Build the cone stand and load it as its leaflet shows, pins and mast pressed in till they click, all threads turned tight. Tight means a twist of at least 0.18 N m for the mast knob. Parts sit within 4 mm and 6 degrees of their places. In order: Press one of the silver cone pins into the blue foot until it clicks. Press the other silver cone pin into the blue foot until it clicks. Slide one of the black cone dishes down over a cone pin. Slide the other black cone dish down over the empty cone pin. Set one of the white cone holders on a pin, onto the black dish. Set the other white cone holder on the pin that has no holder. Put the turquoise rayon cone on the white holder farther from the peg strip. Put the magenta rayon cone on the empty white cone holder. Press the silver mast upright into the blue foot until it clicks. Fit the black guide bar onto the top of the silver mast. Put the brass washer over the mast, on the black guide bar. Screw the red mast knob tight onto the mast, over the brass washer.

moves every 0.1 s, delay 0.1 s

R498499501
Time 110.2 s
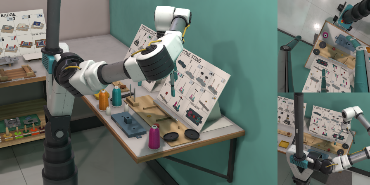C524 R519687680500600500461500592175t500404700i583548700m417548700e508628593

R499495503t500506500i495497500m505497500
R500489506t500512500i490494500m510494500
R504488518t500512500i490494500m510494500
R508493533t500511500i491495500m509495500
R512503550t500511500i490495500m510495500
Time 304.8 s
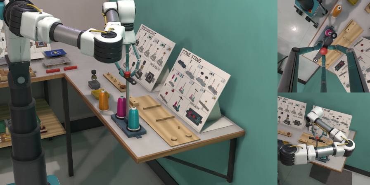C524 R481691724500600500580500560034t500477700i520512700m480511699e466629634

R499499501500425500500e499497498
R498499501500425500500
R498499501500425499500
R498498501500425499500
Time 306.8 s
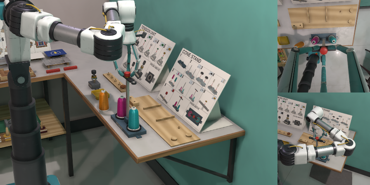C524 R481691724500600500491500400034t500476700i521512700m480511699e467627634

hold
hold
R499499500
R499499500500503500500t500505500i496498500m504498500
R499499500500508499500
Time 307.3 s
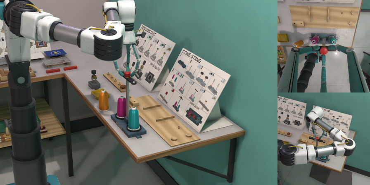C524 R481691724500600500495500400034t500476700i521512700m480511699e467627634

R499499501500523499500t500505500i496497500m504498500
R498499501500544500500t500505500i496497500m504498500
R498499501500563500500t500501500i496498500m504498500e498501496
R499499500500574500500t500503499i496499499m503498499
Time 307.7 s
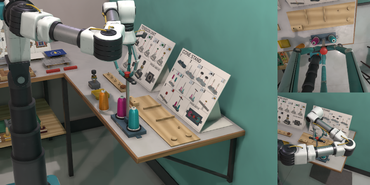C524 R481691723500600500480500402025t500481700i517509700m483510699e466627634

R499499500500579500500t500508497i489495496m509494496
R499499501500580500500t500514495i483492493m515490493
R498499501500581500500t500515495i482491493m517489493e499499498
R498499501500581500500
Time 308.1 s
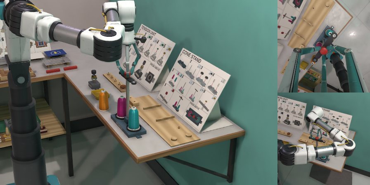C524 R481692724500600500411500455022t500483699i516508699m485510699e466628634

R498498500500581500500t500513496
R498498501500581500500m516488494
R498499501500581500500i482492493
R498499501500581500500
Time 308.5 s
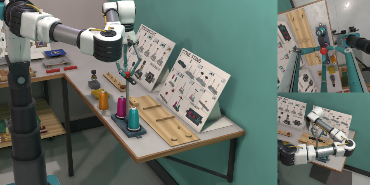C524 R481692723500600500409500542022t500483699i515508699m485509699e466628634

R498499501500581500500e499500499
R499498501500581500500
R499498501500581500500
R499499501500581500500
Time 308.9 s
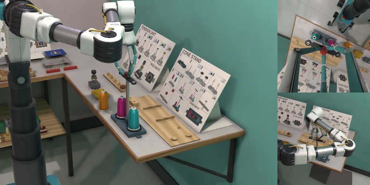C524 R481692724500600500465500594022t500483699i515509699m485509699e466629634

R499499501500581500500e499500498
R499499501500581500500
R499498500500582500500
R499499500500582500500
